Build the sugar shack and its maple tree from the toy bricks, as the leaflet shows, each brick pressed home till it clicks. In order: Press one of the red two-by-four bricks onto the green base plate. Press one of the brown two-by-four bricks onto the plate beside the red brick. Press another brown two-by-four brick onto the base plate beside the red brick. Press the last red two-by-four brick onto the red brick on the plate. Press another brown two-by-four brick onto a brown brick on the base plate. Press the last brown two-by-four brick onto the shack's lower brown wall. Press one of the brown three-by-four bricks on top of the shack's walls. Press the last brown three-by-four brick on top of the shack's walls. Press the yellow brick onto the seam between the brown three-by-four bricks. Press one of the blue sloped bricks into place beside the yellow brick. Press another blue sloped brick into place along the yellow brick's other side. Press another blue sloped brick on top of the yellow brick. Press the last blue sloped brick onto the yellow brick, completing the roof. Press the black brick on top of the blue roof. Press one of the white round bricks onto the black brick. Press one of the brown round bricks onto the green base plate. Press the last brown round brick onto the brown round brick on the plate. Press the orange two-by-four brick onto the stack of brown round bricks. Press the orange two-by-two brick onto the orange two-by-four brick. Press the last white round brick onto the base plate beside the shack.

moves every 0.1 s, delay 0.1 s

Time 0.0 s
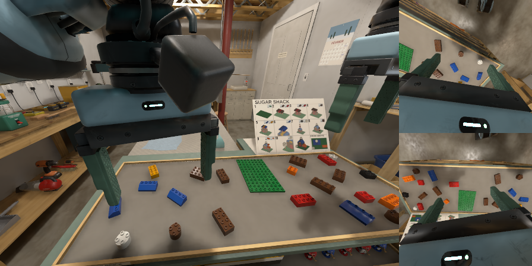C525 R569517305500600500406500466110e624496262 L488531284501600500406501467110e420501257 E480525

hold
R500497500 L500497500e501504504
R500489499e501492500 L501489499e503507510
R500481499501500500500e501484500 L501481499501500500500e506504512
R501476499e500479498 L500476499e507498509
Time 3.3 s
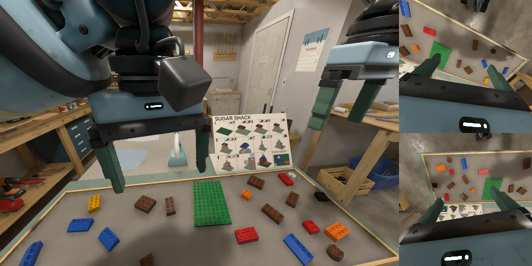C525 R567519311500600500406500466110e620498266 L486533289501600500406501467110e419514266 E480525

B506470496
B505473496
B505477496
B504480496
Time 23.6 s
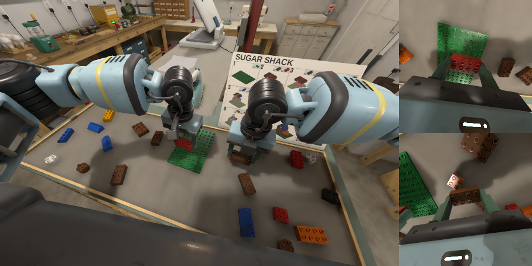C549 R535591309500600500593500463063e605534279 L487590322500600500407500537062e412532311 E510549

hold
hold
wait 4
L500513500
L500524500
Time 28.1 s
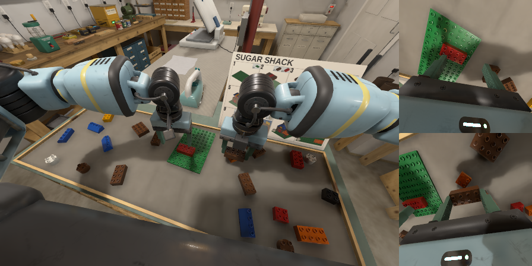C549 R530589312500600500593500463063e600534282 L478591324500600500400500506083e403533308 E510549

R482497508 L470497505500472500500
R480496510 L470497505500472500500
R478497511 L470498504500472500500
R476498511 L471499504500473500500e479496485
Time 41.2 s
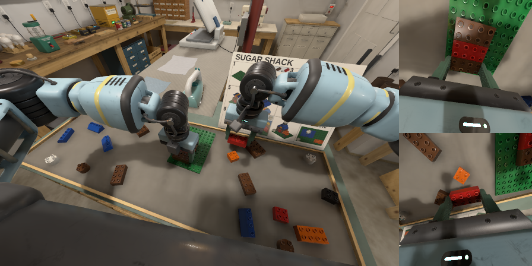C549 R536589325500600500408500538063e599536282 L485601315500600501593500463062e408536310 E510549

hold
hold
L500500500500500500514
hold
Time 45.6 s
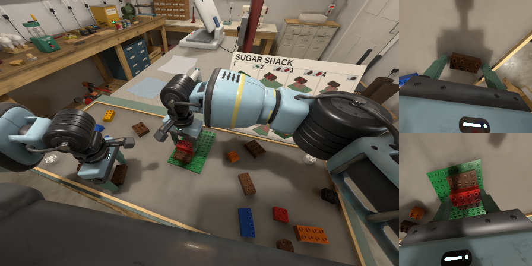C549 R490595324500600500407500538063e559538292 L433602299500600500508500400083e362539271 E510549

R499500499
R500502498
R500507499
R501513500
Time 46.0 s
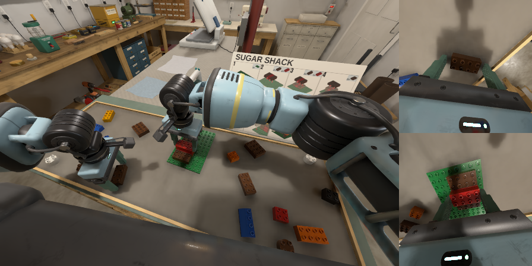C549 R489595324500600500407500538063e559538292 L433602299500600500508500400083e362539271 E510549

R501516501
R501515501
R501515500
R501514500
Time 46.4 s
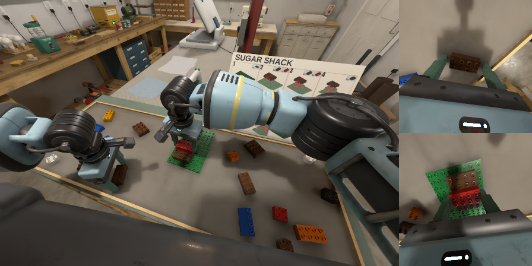C549 R489596325500600500407500537063e559539293 L433602299500600500508500400083e362539271 E510549

R501507500
R501502500
R501500499
hold
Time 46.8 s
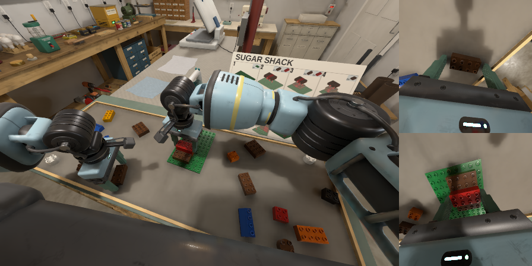C549 R489596324500600501407500538063e559539292 L433602299500600500508500400083e362539271 E510549

hold
R500500500
hold
R500500500499501500514 L500500500500500500460
L500500500500500500460
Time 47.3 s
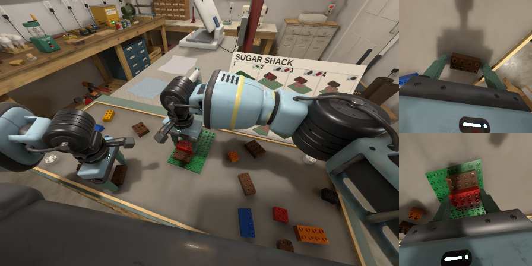C549 R490596324500600500407500537063e559539292 L433602299500600500508500400083e362539271 E510549

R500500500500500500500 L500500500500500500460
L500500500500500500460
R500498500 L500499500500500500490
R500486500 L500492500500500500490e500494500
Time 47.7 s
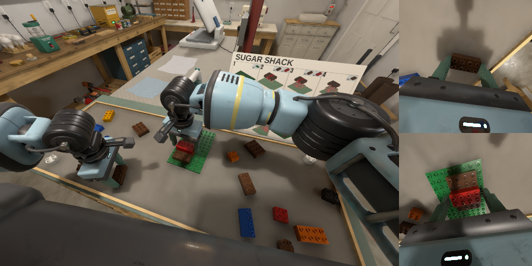C549 R490596324500600500407500538077e559539292 L433602299500600500508500400062e362539271 E510549

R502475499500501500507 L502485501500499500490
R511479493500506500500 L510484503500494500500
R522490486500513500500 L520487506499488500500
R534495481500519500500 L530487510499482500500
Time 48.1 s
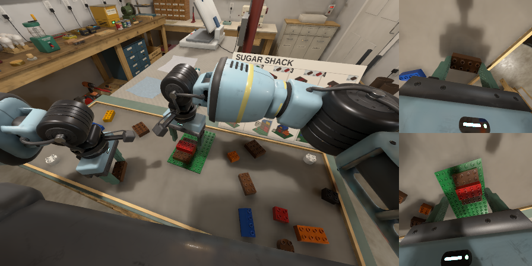C549 R493588322500600500410500544084e562535292 L436596300500600500515500401062e363537273 E510549

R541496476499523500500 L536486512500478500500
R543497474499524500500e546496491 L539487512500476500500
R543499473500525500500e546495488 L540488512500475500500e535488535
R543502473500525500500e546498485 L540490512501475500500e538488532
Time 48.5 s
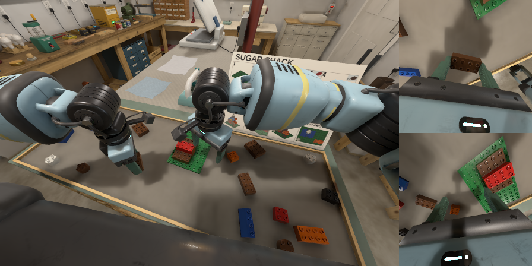C549 R510587311500600500430500572084e580533289 L452590305500600499547499412063e375533288 E510549

R543505473499525500500e544500482 L540492512501476500500e537490529
R542508473499525500500 L539495512500476500500
R541509474499524500500 L539496512500475500500
R534509478499520500500 L537498511500476500500
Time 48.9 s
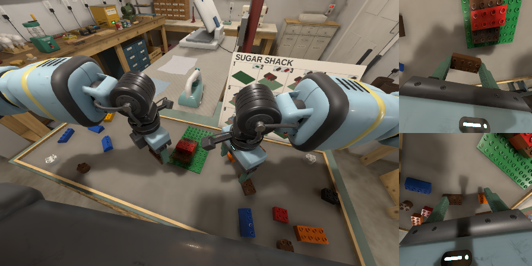C549 R528589298500600501463499593084e600533281 L470587310500600500576500435062e391529301 E510549

R526507484499515500500 L534500510501479500500
R517505490500509500500 L526501508501484499500
R509504494500505500500 L517501506500489499500
R503502497 L508503503500494500500
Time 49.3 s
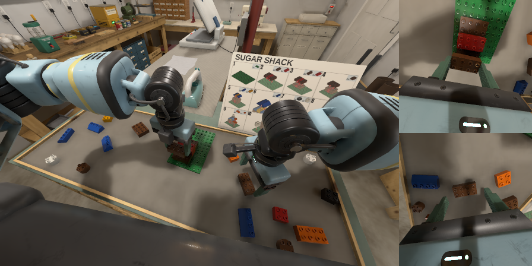C549 R539592292499600501482499598084e612535273 L483587314500600500592500460062e406528308 E510549

R501501500500501499500 L502504501
L500503500
hold
L500501500
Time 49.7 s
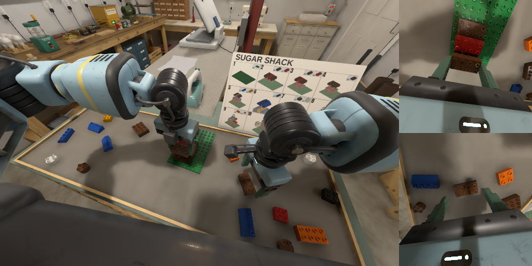C549 R539592292500600500484500599084e613536273 L485588314500600500593500463062e408529309 E510549

hold
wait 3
R500511500 L500507499e499500500
R499521501 L499514499500499500500
R499522501499501501500 L500514501
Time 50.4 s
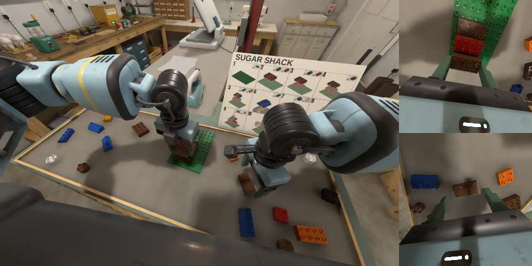C549 R539594292500600501483499599084e613537273 L485590314500600500593500463062e408529310 E510549

R499516501 L500510502
R500511500500500500500 L500507502
R500506499 L499504502
L501502501
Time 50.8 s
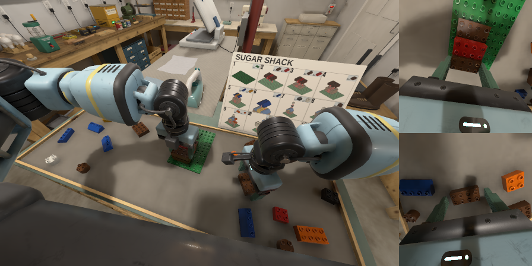C549 R539602292500600500484500599084e613541273 L485595315500600500593500464062e408531310 E510549

L503502500
L502507500
L500513500
L500516500
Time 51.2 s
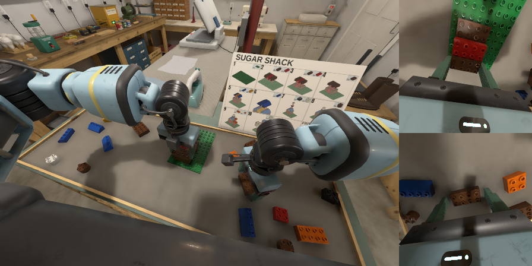C549 R539603292500600500484500599084e613542273 L485595315499600500593501463062e409532310 E510549

L500515500
L500515500
L500513500
L500506499
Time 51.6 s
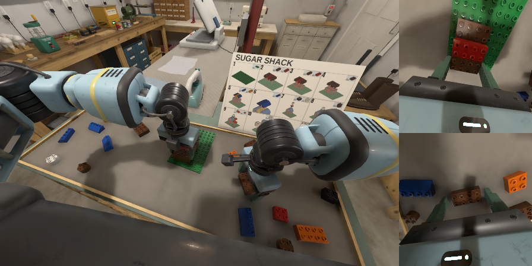C549 R539603292500600500484500599084e613542274 L485597316500600501593500463063e409533310 E510549

L500501499
L500499499
hold
hold
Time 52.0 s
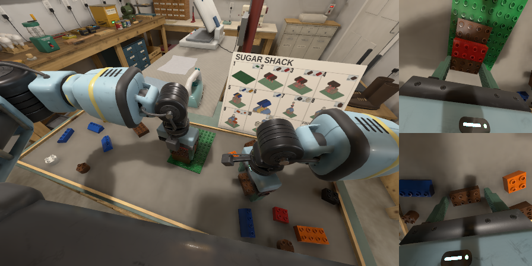C549 R539603292500600500484500599084e613541273 L485596315500600501593500464062e408533310 E510549

hold
R500501500500500500460 L500500500500500500514
R500501500500500500460
R500500500500500500460
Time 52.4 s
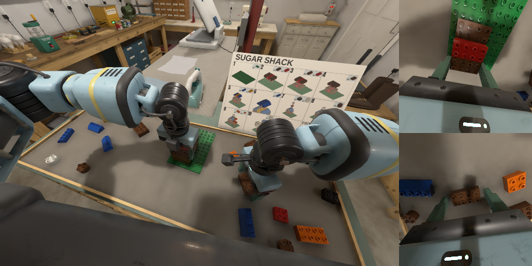C549 R539603292500600500484500599080e613542273 L485596315500600500593500464069e409533310 E510549

R500500500500500500460
R500500500500500500490
R500495500500500500490 L500491500
R500486500500500500490e500489500 L500477500500500500507
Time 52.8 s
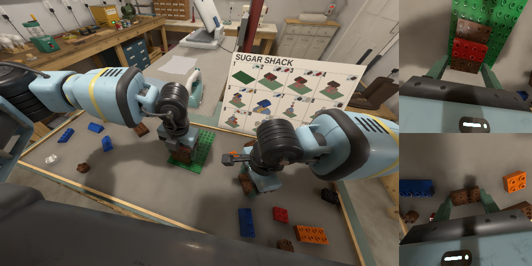C549 R539603292500600500484500599063e613542273 L485596315500600500593500464076e409533310 E510549

R495483505500497500500e496487504 L493476505500502500500
R486486512500491500500 L483486512500505500500
R476488520500485499500 L472494520499507500500
R468486527500480499500 L464495527500509500500e472498487
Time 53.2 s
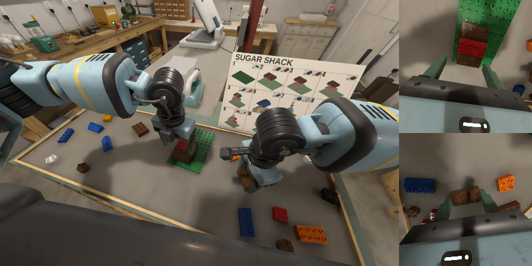C549 R536596294500600500478500597063e610537276 L481588317500600500592500460083e405529308 E510549

R464487529500477500500 L460497529500511500500e471498485
R463488530501477500500 L459498530500511500500
R463489531501477500500 L459501530500511500500
R463490531500477500500 L459504530500511500500
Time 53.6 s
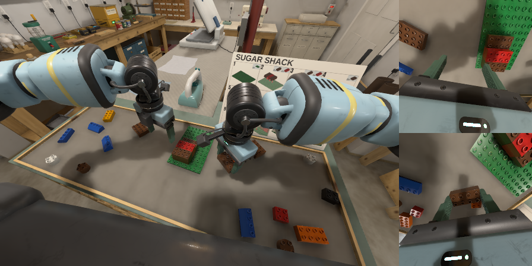C549 R521591307500600500447500585063e594535285 L465586330500600500585500447083e393529302 E510549

R463492531500476501500 L459506530500511500500
R462496531501476501500 L460508529500511501500
R464499530501477500500 L465509526500510501500
R468501527501480500500 L472508521500508500500
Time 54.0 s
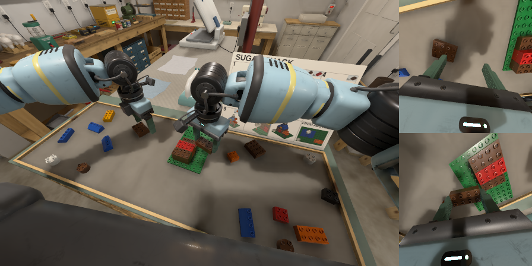C549 R505587321500600499420500560063e575534291 L446589343500600500574500433083e385532297 E510549

R475501521501484500500 L480506514501505500500
R483501515501489500500 L488504508501503500500
R491502509501494501500 L495502504
R497504504 L499501502
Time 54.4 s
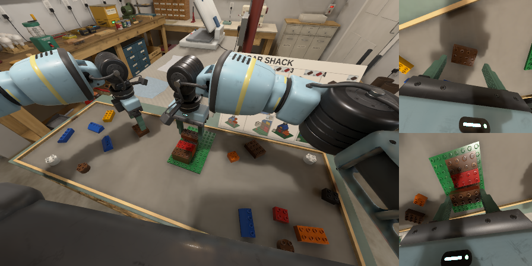C549 R494587331500600500408501539063e560534292 L437592350500600500568500427083e383534296 E510549

R499504501500499500500
R500503500
hold
hold
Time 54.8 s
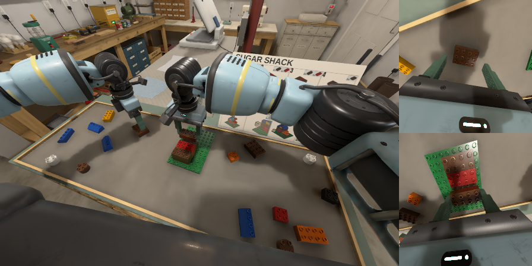C549 R493589332500600500407500536063e558535292 L437592350500600500568500427083e383534296 E510549

R500500500
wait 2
R500507500 L500511500e500500500
R500514500500501500500 L500521499
R499515499 L499522499
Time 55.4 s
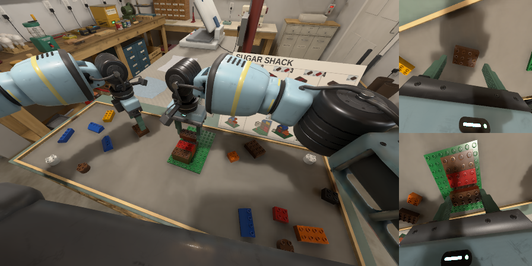C549 R493590332500600500407500536063e558536292 L437594351500600500568500427083e383534296 E510549

R499510498 L499517500
R500506497 L500511500
R501504498 L501506500
R499502500 L500502500
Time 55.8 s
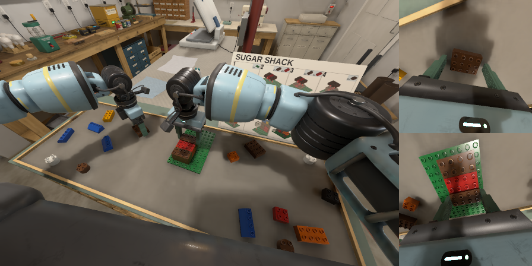C549 R493595331500600500407500537063e559538292 L436601350500600500568500427083e383537296 E510549

R497502501 L500501500
R498508501
R500513501
R501516501
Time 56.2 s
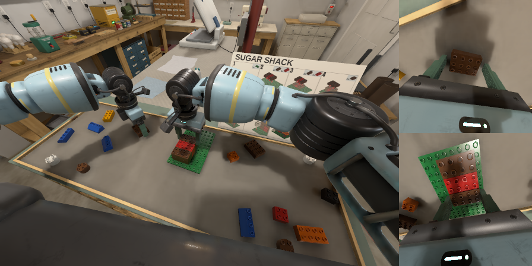C549 R492595331500600500407500537063e558539293 L437602350500600500568500427083e383537296 E510549

R501515501
R501515501
R501514501
R501507501
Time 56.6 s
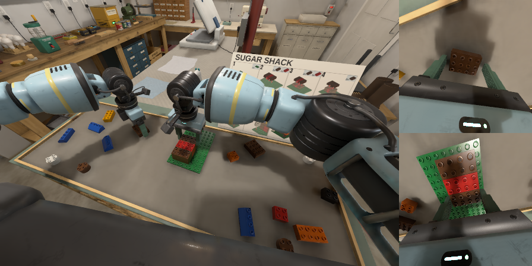C549 R493596332500600500407500537063e558540293 L437602351500600500568500427083e383538297 E510549

R501501500
R500500500
hold
hold
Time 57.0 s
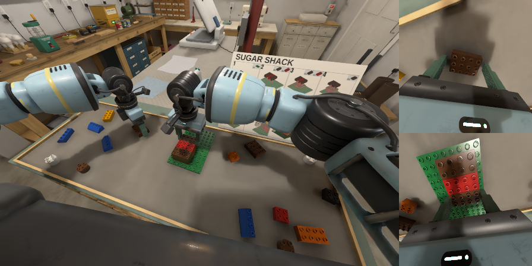C549 R493596331500600500407500537063e559539292 L437602350500600500568500427083e383537296 E510549

hold
R501500500500500500514 L499500500500500500460
L500500500500501500460
R500500500 L500500500500501500460
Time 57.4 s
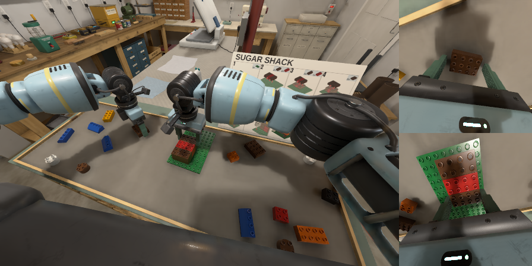C549 R493596331500600500407500537069e559539292 L436602350500600500568500427083e383537296 E510549

L500501500500500500460
L500501500500499500490
L500501500500500500490
R500498500 L500499500500500500490
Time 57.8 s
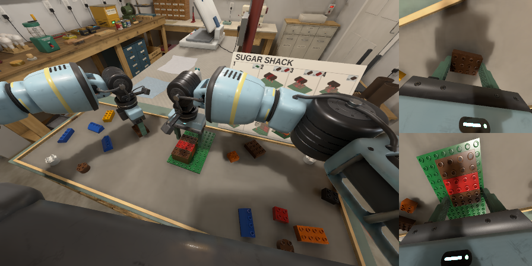C549 R493596331500600500407500537077e559539292 L436602350500600500568500427062e383537296 E510549

R500486500 L500492500
R503475500500501500507 L502484499
R514479499500504500500 L510483496500498500500
R528489497500509500500 L520486492500495500500
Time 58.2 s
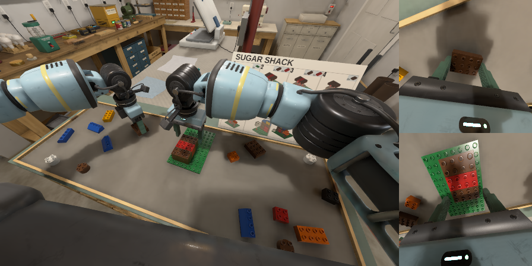C549 R493590331500600500407500538079e559536292 L437598350500600500568500427062e383536296 E510549

R541495497499514500500 L531485488500493501500
R550496497499517500500 L538482485500491500500e516488511
R553497496500518500500 L541483483499490500500
R553499495500518500500 L541485483499490500500
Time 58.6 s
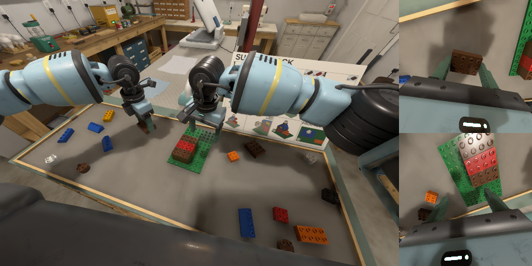C549 R510587329500600500416500555084e575534291 L449591345500600500575500434062e387533299 E510549

R553503495500518500500e547498484 L542487483500491500500
R553505496500518500500 L542488482500491500500
R553507496499518500500 L542490482500490500500
R551509495499517500500 L542492483500490500500
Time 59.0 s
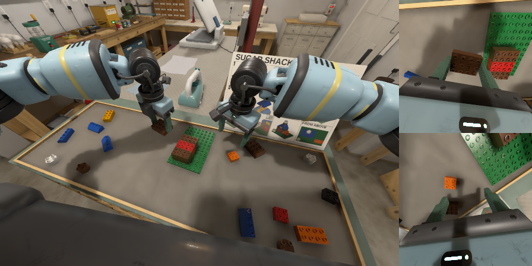C549 R533588327500600501435499576084e597534284 L468585337500600500584500446062e398529305 E510549

R542509496500514499500 L540495484500490500500e530492511
R531507498500510499500 L535497485500491499500
R519505499499506500500 L526499489500494499500
R511503499499504500500 L517500493500496500500
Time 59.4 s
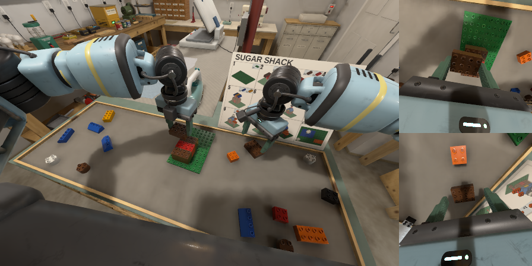C549 R552591325500600500453500588084e610536275 L485582330500600500591500459062e411526310 E510549

R505502500500502500500 L509502497
L503503499
L500503500
R499500500 L499502500
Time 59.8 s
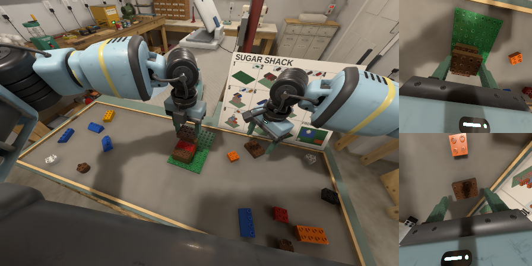C549 R555592325500600500456500590084e612537274 L490583328500600500593500462062e415526311 E510549

hold
hold
hold
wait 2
R501511500 L500508500500499500500
